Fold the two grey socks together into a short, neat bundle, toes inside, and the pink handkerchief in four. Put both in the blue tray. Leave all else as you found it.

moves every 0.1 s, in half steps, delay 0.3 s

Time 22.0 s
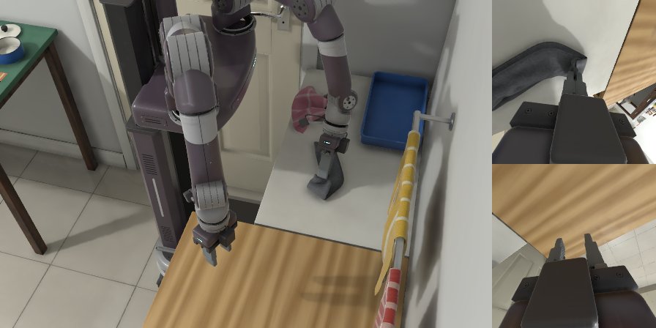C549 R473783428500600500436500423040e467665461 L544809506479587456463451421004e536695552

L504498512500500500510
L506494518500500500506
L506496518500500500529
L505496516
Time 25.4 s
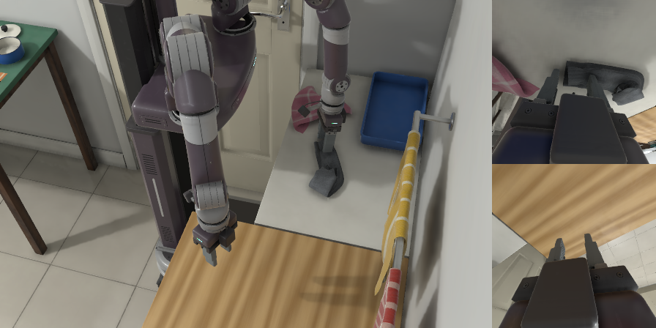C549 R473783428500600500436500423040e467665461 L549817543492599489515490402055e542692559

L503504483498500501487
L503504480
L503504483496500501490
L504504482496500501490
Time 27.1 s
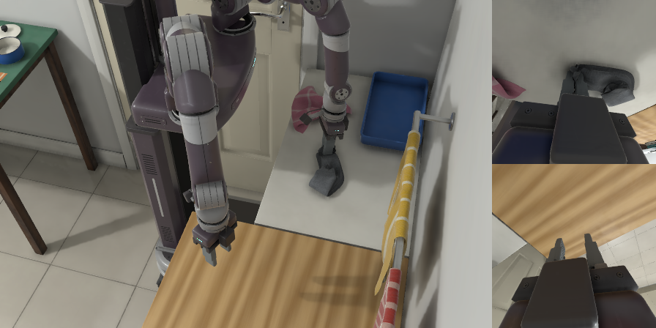C549 R474783428500600500436500423040e467665461 L549815535492599489515491402007e540690554

L492436459515514497500
L494444450520522493500
L493456443523528488500
L491480440527534483500
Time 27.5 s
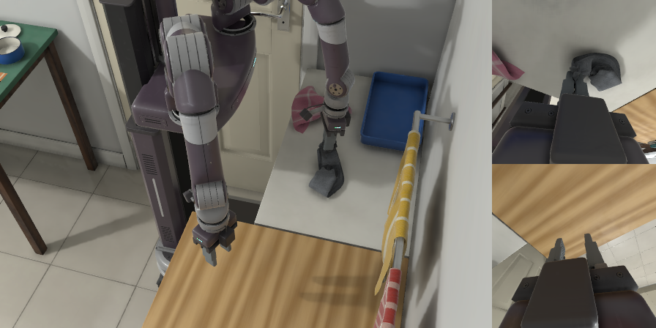C549 R473783428500600500436500423040e467665461 L548801527493600498509498400007e532680551

L488506439529536482500
L484532447526534481500
L484548457521528482500
L486552468514522485500
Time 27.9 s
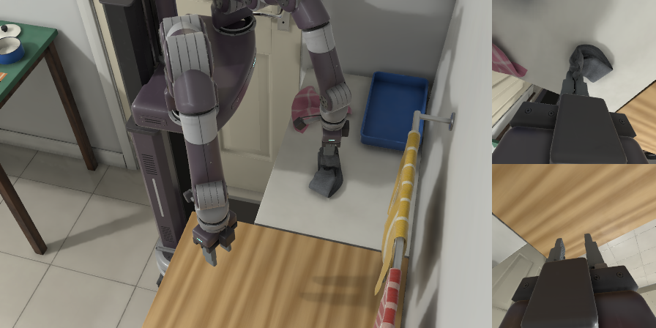C549 R473783428500600500436500423040e467665461 L547796513505598518485519403007e522685540

L488550477509516489500
L491540484
L493526490
L494512492
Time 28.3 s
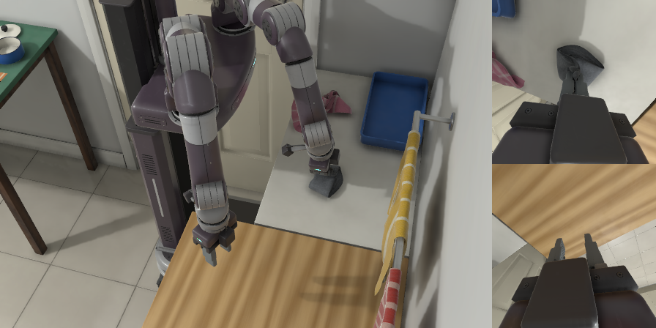C549 R473783428500600500436500423040e467665462 L544807505520594529472534410007e515700531

L494502492500502500506
L493496487
L492496486498500501522
L493496487
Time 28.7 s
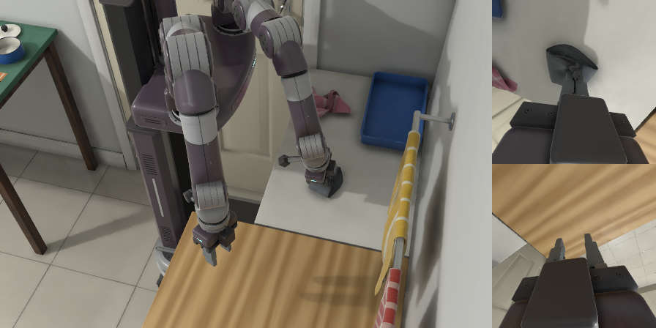C549 R473783428500600500436500423040e467665462 L543810502521593529471535411011e514705529

L496496491
hold
hold
hold
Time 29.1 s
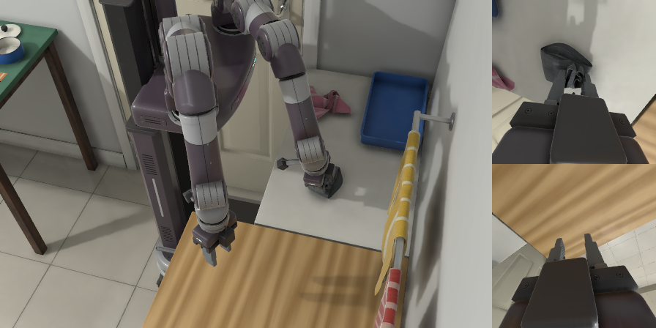C549 R473783428500600500436500423040e467665462 L542810499521593529471534411033e513707529

hold
L496480495496500501500
L493460487492504503500
L492450489487522507500
L493450493487540509513
L500462503488554511500
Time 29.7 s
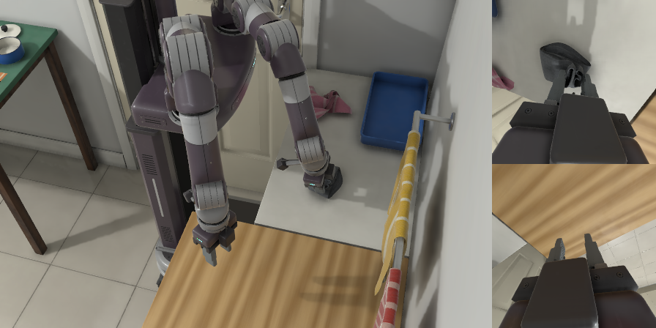C549 R473783428500600500436500423040e467665462 L542807498520594527470532410033e512703529

L504480512491562511519
L505490516495564511500
L504494519498566511516
L506496518498566511500
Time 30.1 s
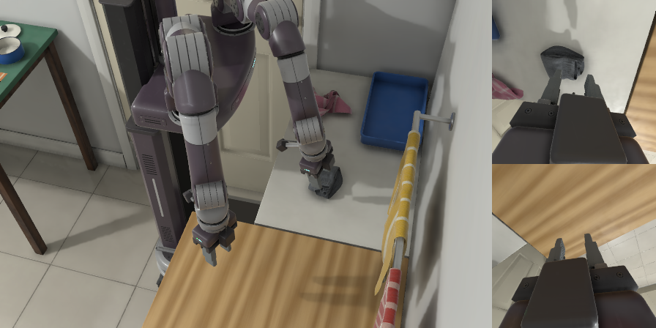C549 R473783428500600500436500423040e467665462 L541798497519598509435520426066e513689534

L506496518499566513509
L504498519501566512500
L505498521503566510503
L506498518505566511500
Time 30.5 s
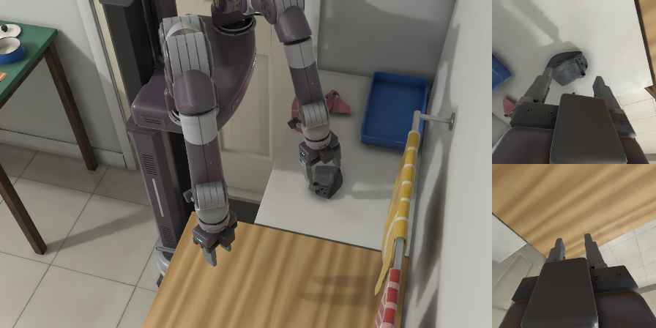C549 R473783428500600500436500423040e467665461 L542798500514599500409513461091e517684538

L506498518505564511500
L503498515504554509500
L502498513505542506500
L500500507504522502500
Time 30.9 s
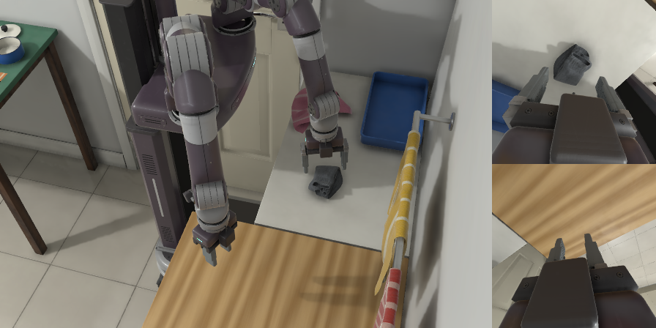C549 R473783428500600500436500423040e467665461 L543798504504600498401505510094e521683541

L500498503500508500500
L500498503
hold
L500502503
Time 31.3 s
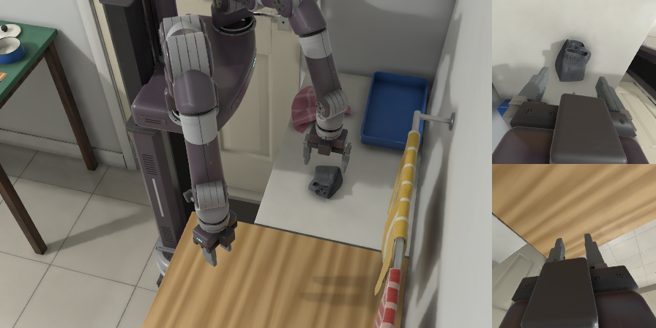C549 R473783428500600500436500423040e467665461 L544798506500600500406500535094e523684541

L501516502
L506534501500498500500
L506550501
L504556502
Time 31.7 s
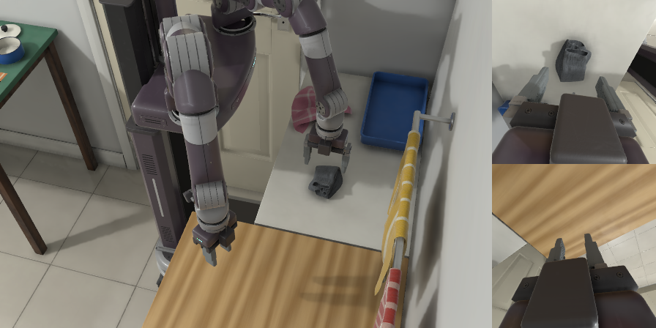C549 R473783428500600500436500423040e467665461 L544798506500600500406500535094e523685541

L500554503
L498552501
L498542501
L500530503
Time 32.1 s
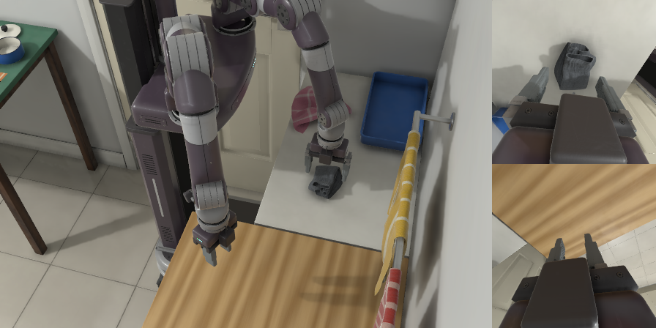C549 R473783428500600500436500423040e467665461 L546811506500600500406500534094e525695538

L500514503
hold
hold
L498498501500500500487
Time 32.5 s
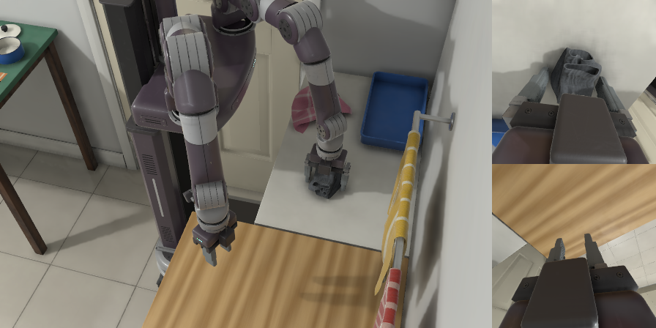C549 R473783428500600500436500423040e467665462 L545818506500600500406500534094e526701537

L498496501
hold
hold
L500498503500500500490
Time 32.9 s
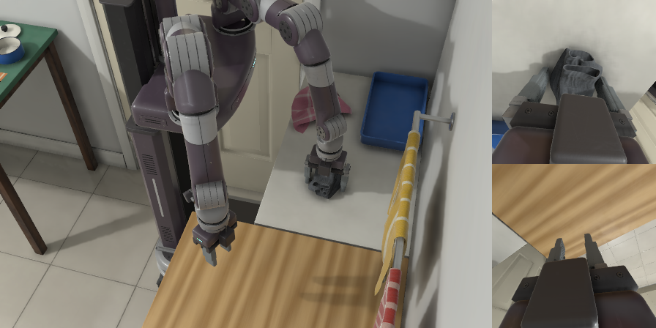C549 R473783428500600500436500423040e467665462 L545818506500600500406500534081e526701537

L500498503500500500490
L500496503500500500490
L498496501500500500490
L498498501499500498495
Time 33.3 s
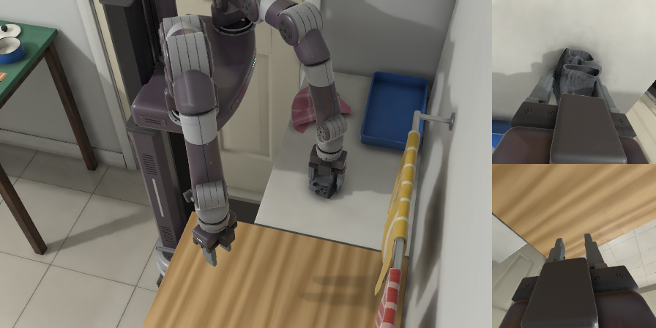C549 R473783428500600500436500423040e467665461 L546818506500600500406500534071e526701537

hold
L498498504500500500500
hold
L500498503500500500490
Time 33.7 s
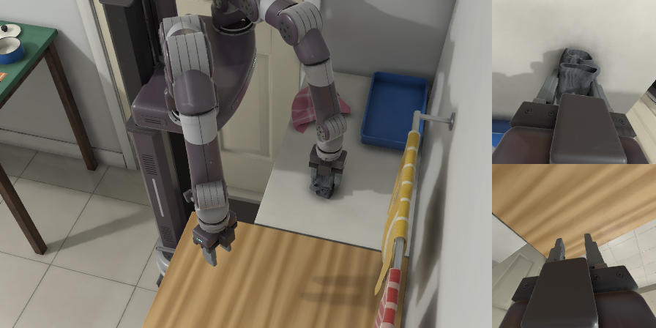C549 R473783428500600500436500423040e467665461 L545818506501600500406501534056e526701537

L498498501500500500490
L498498501500500500490
L500498503500500500490
L500498503500500500490
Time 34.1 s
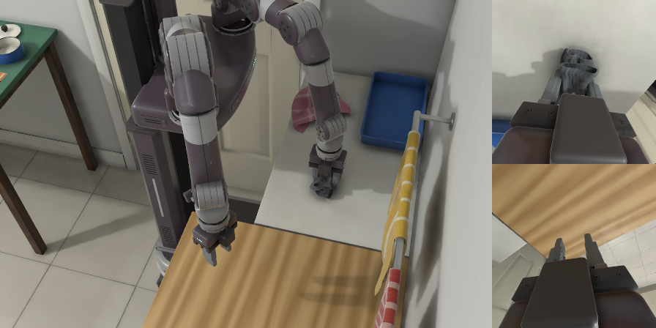C549 R473783428500600500436500423040e467665461 L545818506500600500406500534046e526701537

L500498503500500500490
L498498501500500500492
hold
hold
